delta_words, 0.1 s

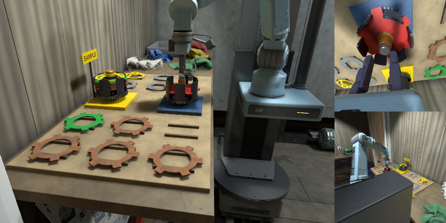R 48 193 778, 0 100 -1, -17 -1 -98, 30. Base. Camera 343, 0 41 91, 100 0 0

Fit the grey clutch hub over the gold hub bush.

R right 2 up 8 away 22 tipaway 0
